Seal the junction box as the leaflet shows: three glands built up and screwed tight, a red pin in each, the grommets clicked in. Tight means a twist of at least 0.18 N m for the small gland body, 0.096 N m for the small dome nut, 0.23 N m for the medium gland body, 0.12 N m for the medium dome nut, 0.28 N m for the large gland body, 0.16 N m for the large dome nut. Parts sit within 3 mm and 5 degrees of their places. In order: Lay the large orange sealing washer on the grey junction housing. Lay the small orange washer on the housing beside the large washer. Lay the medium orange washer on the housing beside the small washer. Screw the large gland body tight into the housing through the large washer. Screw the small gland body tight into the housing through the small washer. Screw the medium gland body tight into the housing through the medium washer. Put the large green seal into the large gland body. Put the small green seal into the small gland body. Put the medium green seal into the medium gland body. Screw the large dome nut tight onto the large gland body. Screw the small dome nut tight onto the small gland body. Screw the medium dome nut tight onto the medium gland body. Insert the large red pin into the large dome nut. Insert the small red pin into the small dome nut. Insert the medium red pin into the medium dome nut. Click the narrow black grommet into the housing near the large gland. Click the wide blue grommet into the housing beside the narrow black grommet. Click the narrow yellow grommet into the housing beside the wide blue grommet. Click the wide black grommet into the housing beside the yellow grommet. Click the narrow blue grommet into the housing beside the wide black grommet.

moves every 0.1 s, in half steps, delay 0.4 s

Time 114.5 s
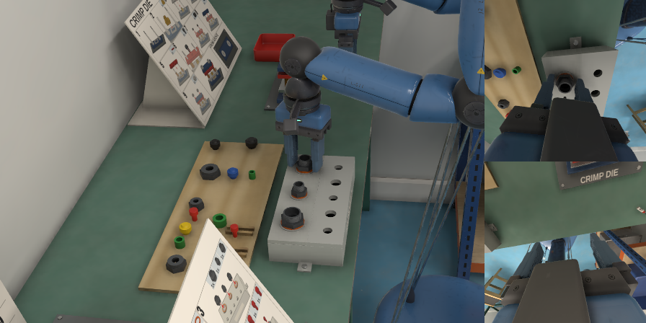C534 R542686616500600500521500598094e618652618 L512704545500600500596500473042e583653510

L500500500500386500500
L500500500500386500500
L500500500500388500500
L500500500500386500500
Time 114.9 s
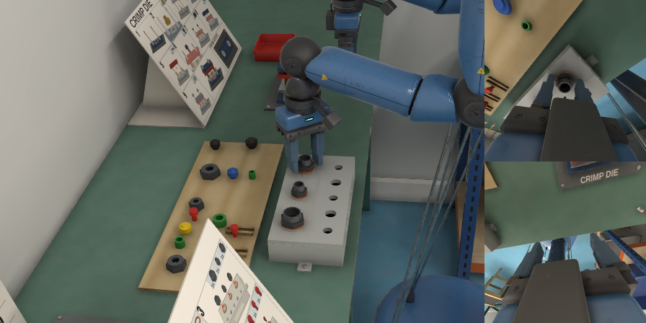C534 R542686616500600500521500598094e618652618 L512704545500600500582500557042e584653510

L500500500500386500500
L500500500500386500500
L500498500502386500500
L500498500502388500500
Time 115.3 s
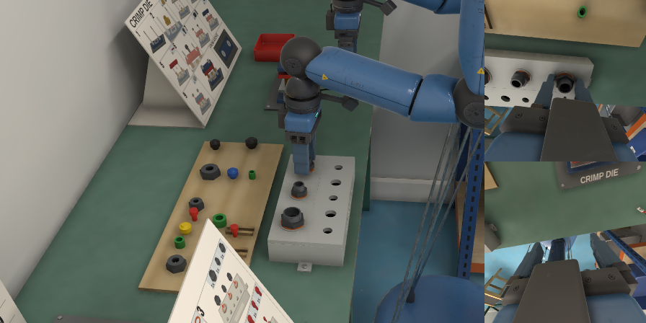C534 R542686616500600500521500598094e618652618 L512704545499600500509500600042e583653510

L500500500500388500500
L500500500500386500500
L500500500500390500500
L500500500500412500500
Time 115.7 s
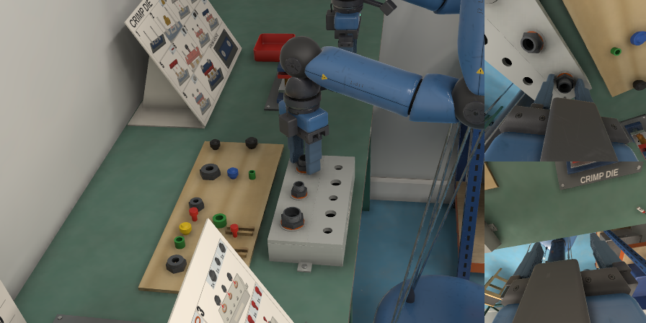C534 R542686616500600500521500598094e618652618 L512704545500600500429500570042e583653510

L500500500500440500500
L500498500500470500500
hold
hold
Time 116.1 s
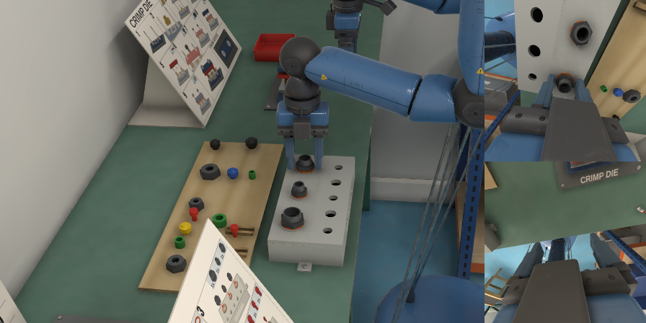C534 R542686616500600500521500598094e618652618 L512704545500600500400500494042e583653510

L500500500500500500500
hold
L500500500500500500460
L500500500500500500460
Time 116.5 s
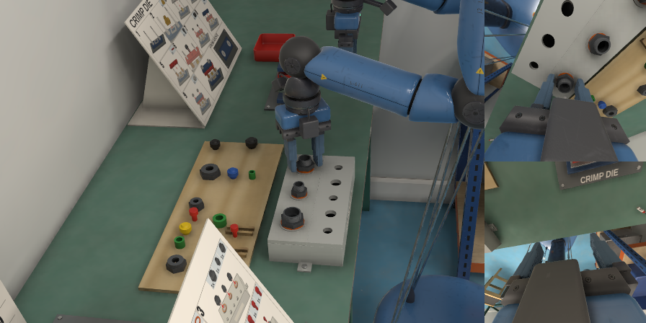C534 R542686616500600500521500598094e618652618 L512704545500600500403500474042e583653510

L500500500500500500460
L500500500500502500466
L500500500500506500500
L500500500500522500500
L500500500500544500500
L500500500500576500500
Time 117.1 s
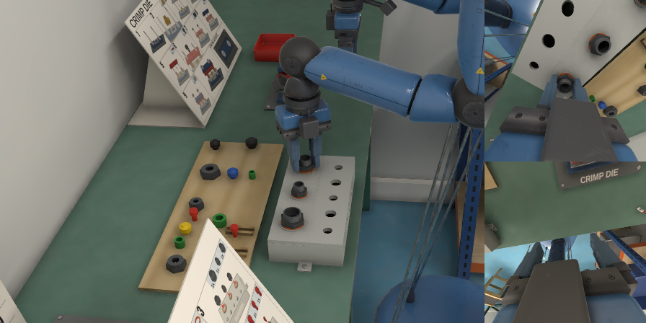C534 R542686616500600500521500598094e618652618 L512704545500600500403500475032e583653510

L500500500500602500500
L500500500500612500500
L500500500500614500500
L500500500500612500500
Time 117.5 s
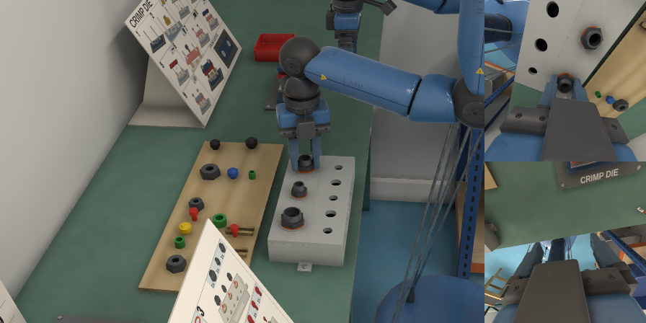C534 R542686616500600500521500598094e618652618 L512704545500600500400500510031e583653510

L500500500500614500500
L500500500500614500500
L500500500500614500500
L500500500500614500500
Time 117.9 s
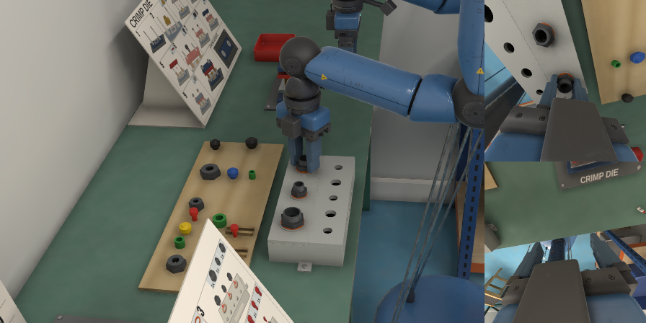C534 R542686616500600500521500598094e618652618 L512704545500600500443500582031e583653510

L500500500500614500500
L500500500500614500500
L500500500500614500500
L500500500500614500500
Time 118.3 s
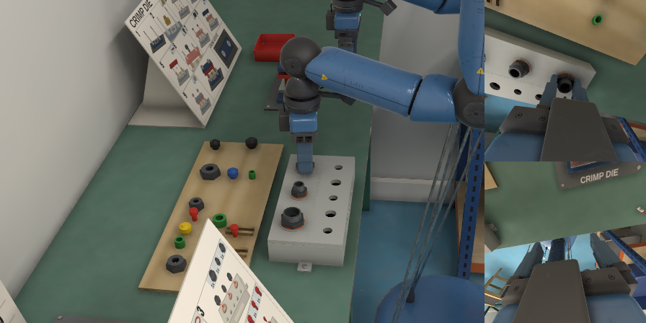C534 R542686616500600500521500598094e618652618 L512704545500600500527500596031e583653510

L500500500500612500500
L500500500500612500500
L500500500500614500500
L500500500500614500500
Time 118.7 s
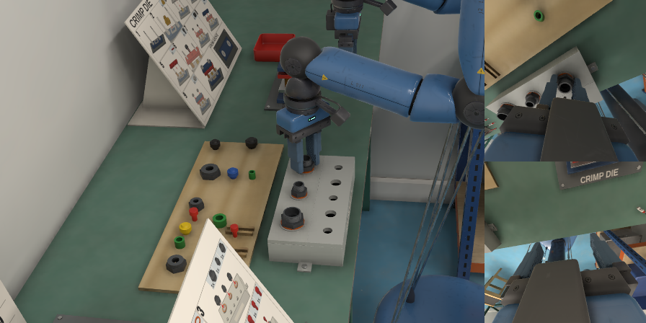C534 R542686616500600500521500598094e618652618 L512704545500600500592500540031e584653510

L500500500500614500500
L500500500500614500500
L500500500500614500500
L500500500500614500500
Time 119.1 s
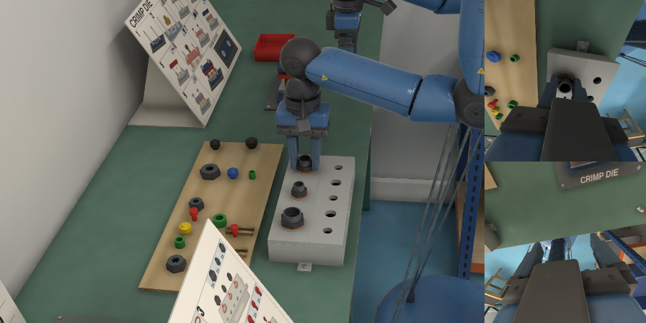C534 R542686616500600500521500598094e618652618 L512704545500600500590500456031e583653510

L500500500500610500500
L500500500500588500500
L500500500500560500500
L500500500500532500500
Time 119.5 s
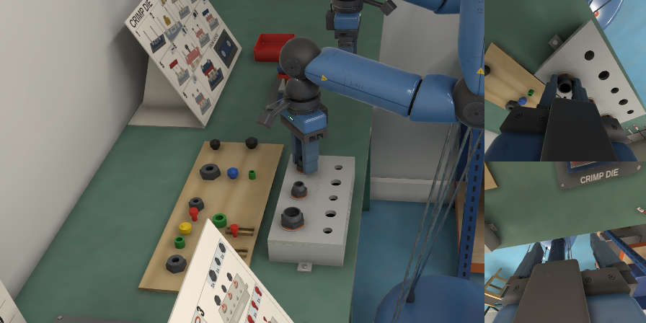C534 R542686616500600500521500598094e618652618 L512704545500600500523500403031e583653510

hold
hold
L500500500500498500515
L500500500500498500511
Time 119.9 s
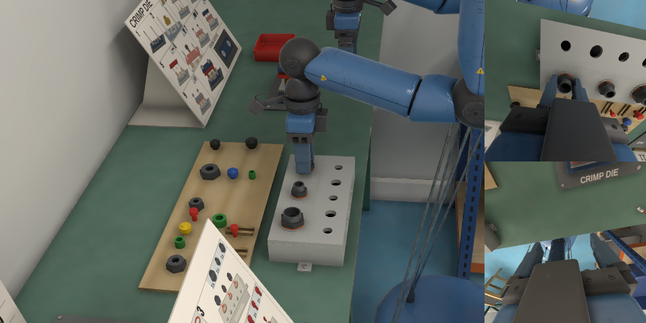C534 R542686616500600500521500598094e618652618 L512704545500600500474500403031e583653510

hold
L500500500500496500500
L500500500500478500500
L500498500500456500500
L500498500500430500500
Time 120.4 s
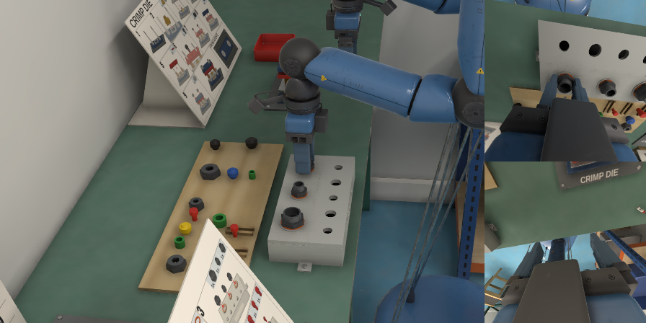C534 R542686616500600500521500598094e618652618 L512704545500600500474500403031e583653510

L500500500500408500500
L500500500498400500500
L502500500498398500500
L500500500500400500500
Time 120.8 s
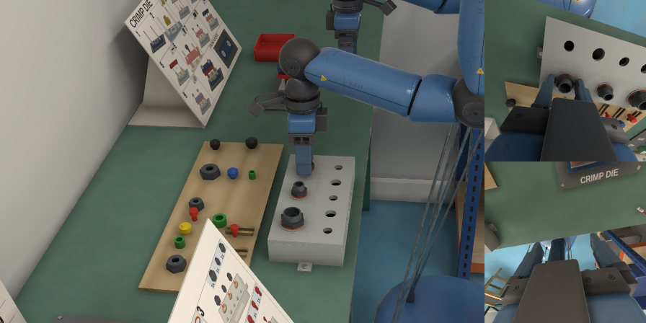C534 R542686616500600500521500598094e618652618 L512704545500600500499500400042e583653510

L500500500500400500500
L500498500500398500500
L500498500500398500500
L500500500500400500500
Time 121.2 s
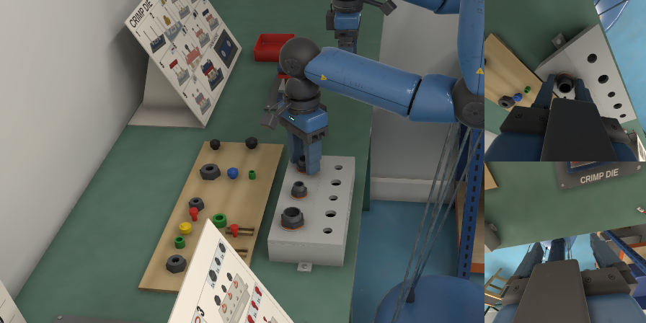C534 R542686616500600500521500598094e618652618 L512704545500600500569500427042e583653510

L500500500500400500500
L500500500500398500500
L500500500500398500500
L500500500500400500500
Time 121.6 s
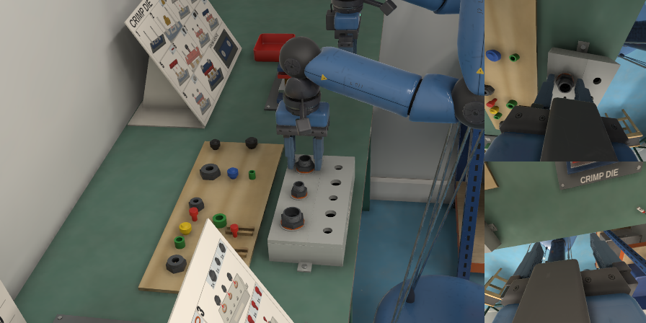C534 R542686616500600500521500598094e618652618 L512704545500600500600500497042e583653510

L500500500500402500500
L500500500500420500500
L500498500500442500500
L500498500500470500500
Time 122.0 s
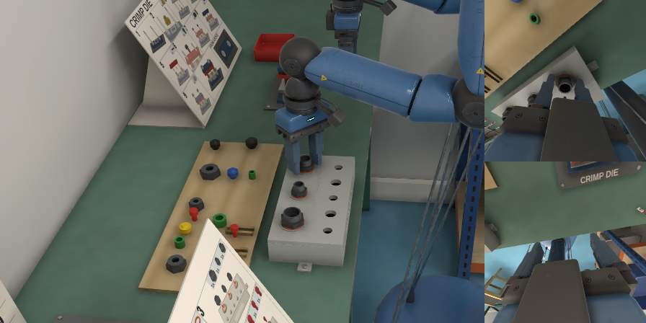C534 R542686616500600500521500598094e618652618 L512704545500600500573500568042e583653510

L500500500500492500500
hold
hold
L502500500500500500460
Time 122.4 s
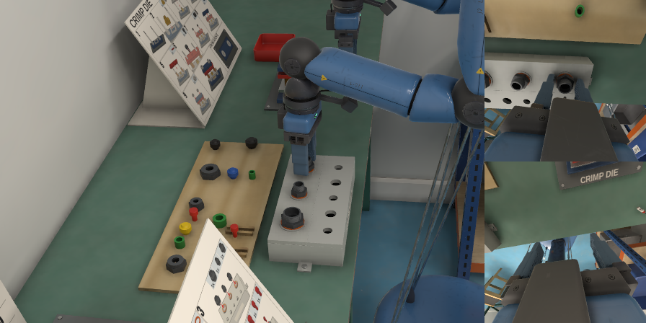C534 R542686616500600500521500598094e618652618 L512704545500600500527500596042e583653510

L502500500500500500460
L500498500500502500460
L500498500500506500500
L500500500500522500490
L500500500500544500490
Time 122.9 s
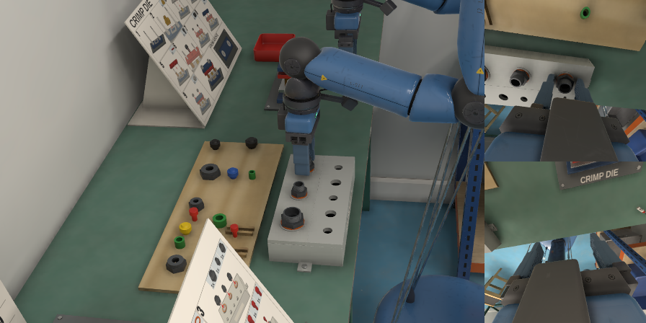C534 R542686616500600500521500598094e618652618 L512704545500600500526500597042e583653510

L500500500500570500490
L500500500500590500500
L500500500500598500500
L500500500500600500500
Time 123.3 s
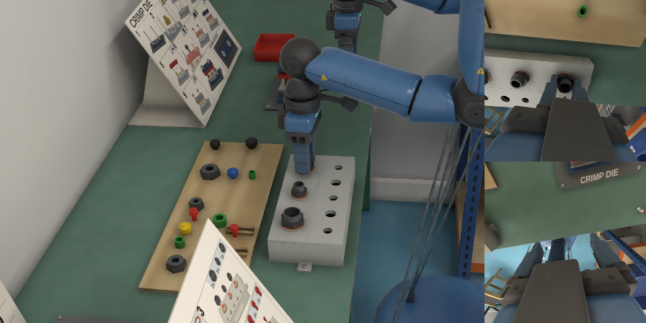C534 R542686615500600500521500598094e618652618 L512704545500600500538500593031e583653510

L500500500500600500500
L500500500500600500500
L500500500500600500500
L500500500500600500500
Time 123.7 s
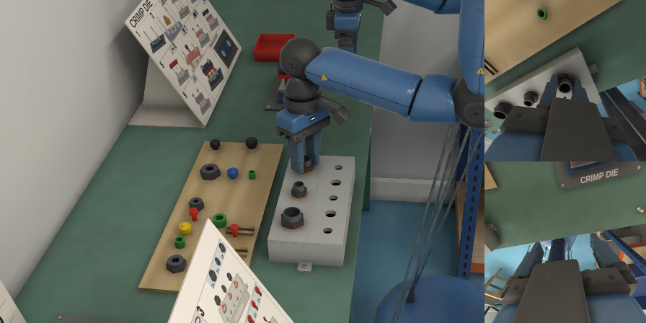C534 R542686615500600500521500598094e618652618 L512704545500600500588500547031e583653510

L500500500500600500500
L500500500500600500500
L500500500500590500500
L500500500500580500500
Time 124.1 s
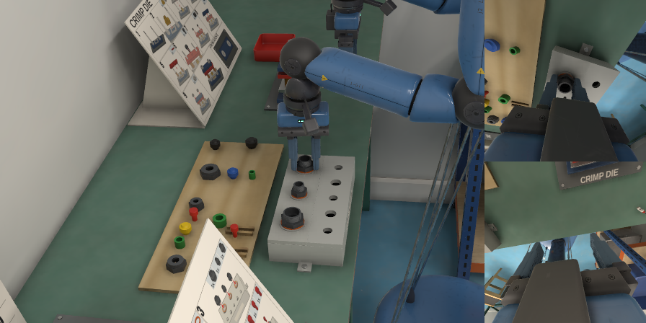C534 R542686616500600500521500598094e618652618 L512704545500600500596500472031e583653510

L500500500500566500500
L500500500500552500500
L500500500500542500500
L500498500500532500500
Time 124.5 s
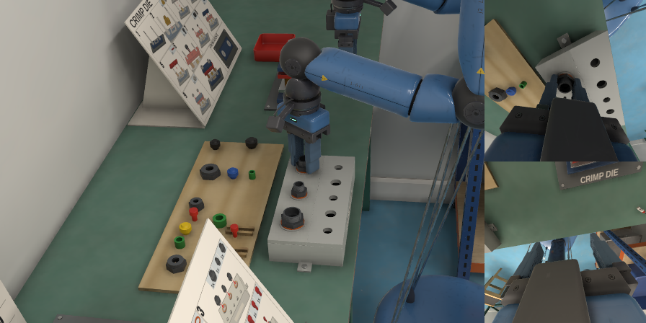C534 R542686616500600500521500598094e618652618 L512704545500600500554500416031e583653510

L500498500500526500500
L500498500500522500500
L500498500500516500500
L500498500500514500500
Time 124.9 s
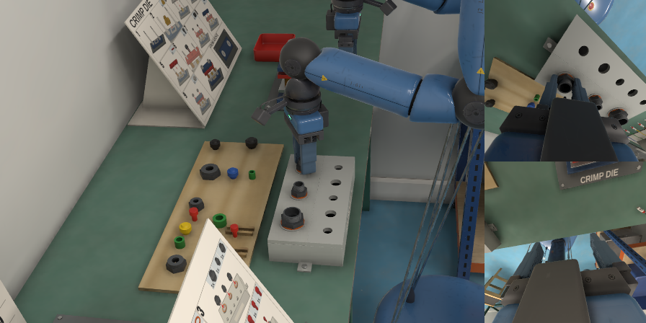C534 R542686616500600500521500598094e618652618 L512704545500600500519500402031e583653510

L500498500500514500500
L500498500500512500500
hold
hold
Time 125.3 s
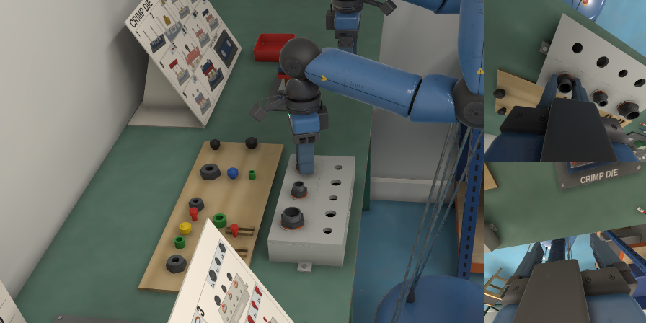C534 R542686616500600500521500598094e618652618 L512704545500600500506500400031e583653510

hold
hold
hold
hold
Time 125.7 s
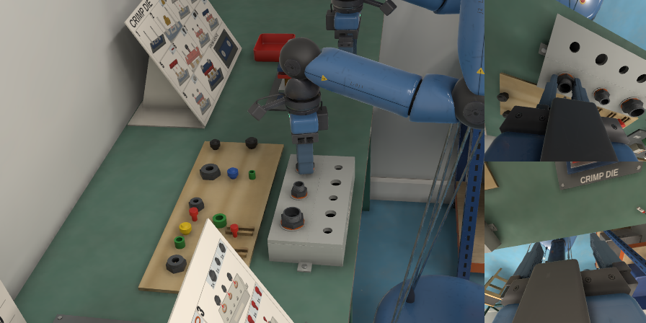C534 R542686616500600500521500598094e618652618 L512704545500600500500500400031e583653510

hold
L500496500500508500500
L500496500500512500500
L500496500500514500500
L500496500500514500500
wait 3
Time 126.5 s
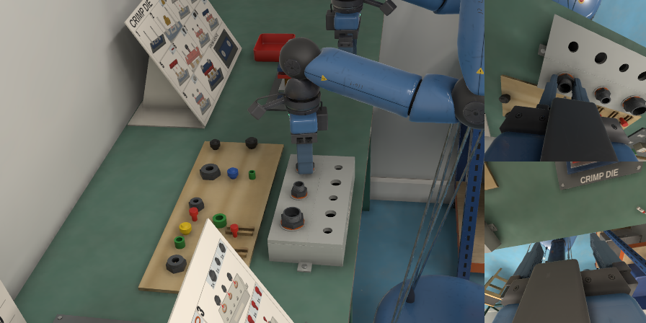C534 R542686616500600500521500598094e618652618 L512704545500600500495500400032e583653510

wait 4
L500496500500510500500
L500496500500518500500
L500496500500522500500
L502496500500520500500
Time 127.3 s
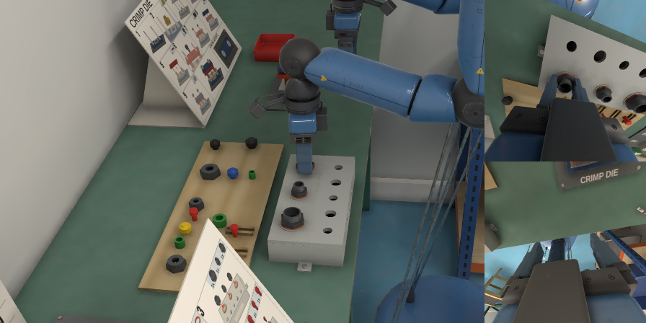C534 R542686616500600500521500598094e618652618 L512704545500600500493500400032e583653510

L502496500500516500500
L502496500500512500500
L502496500500510500500
L502496500500508500500
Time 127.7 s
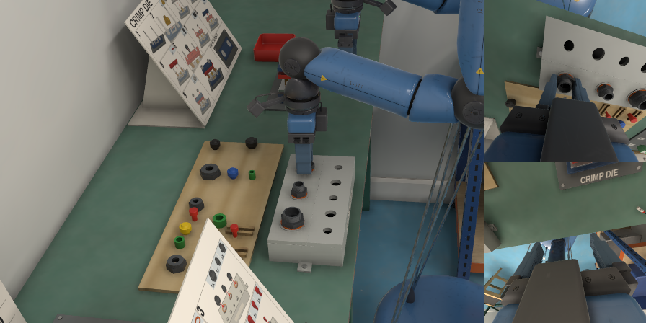C534 R542686616500600500521500598094e618652618 L512704545500600500483500402033e583653510

L500496500500508500500
L500496500500510500500
hold
hold
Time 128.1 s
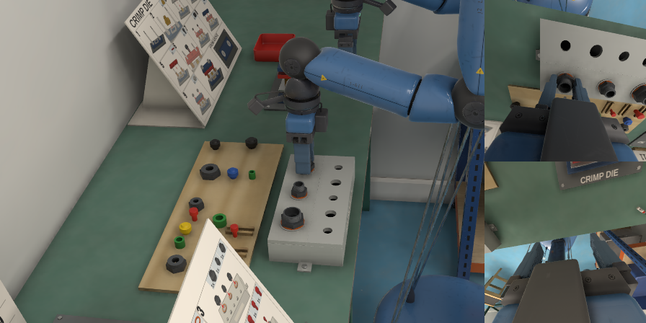C534 R542686616500600500521500598094e618652618 L512704545500600500477500403034e583653510

L500496500500504500514
L500496500500502500505
hold
hold
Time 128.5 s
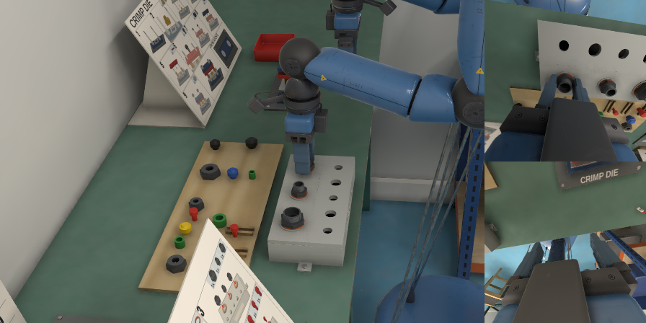C534 R542686616500600500521500598094e618652618 L512704545500600500473500404034e583653510

L502496500
L502490500
L502478500
L500462498500496500500
L491454495500488500500
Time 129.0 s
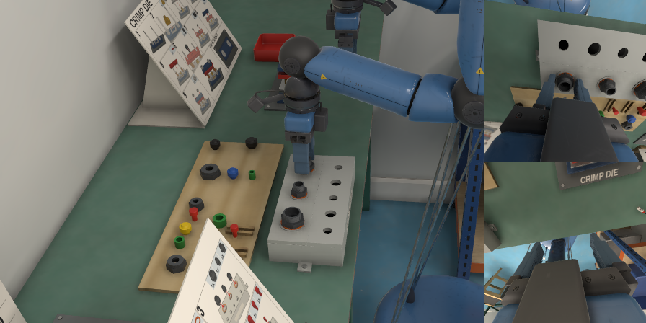C534 R542686616500600500521500598094e618652618 L512703545500600500473500404039e583653510

L470462482500470500500
L446476468500450500500
L430496458500432498500
L424512453498418498500
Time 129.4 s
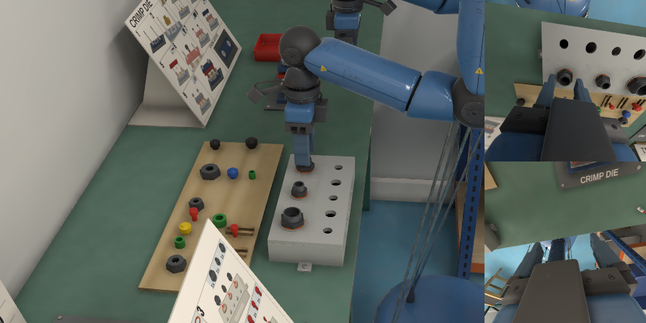C534 R542686615500600500521500598094e618652618 L511696544500600500477500403039e582653511

L422520453498410500500
L422522453498408502500
L424520453498408502500
L426520455500408500500
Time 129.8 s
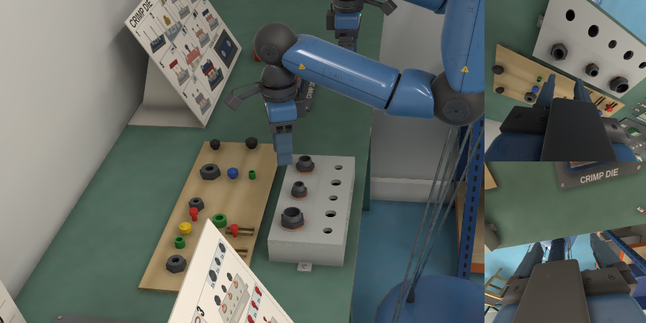C534 R542686616500600500521500598094e618652618 L497694536501600500527500404039e571653514

L433522460500410500500
L443522465498412502500
L459520475498420502500
L476518485500432500500
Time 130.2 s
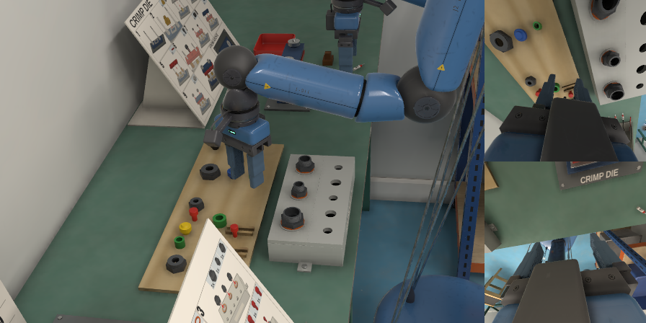C534 R542686616500600500521500598094e618652618 L480699525501600501583500445039e558650515

L487514494500454500500
L494512497498474502500
L498510498
L502508500500498500500
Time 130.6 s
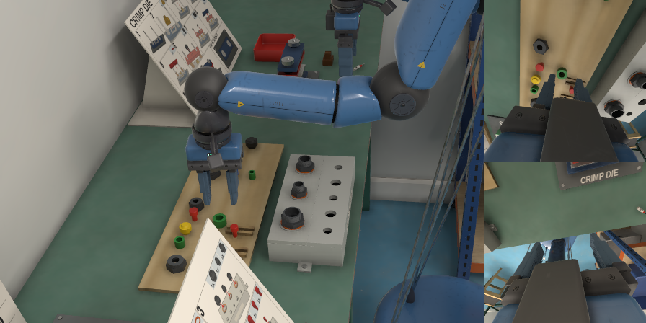C534 R541686615500600500521500598094e618652618 L470704519501600500600499503039e550648514

hold
L500500500
hold
hold
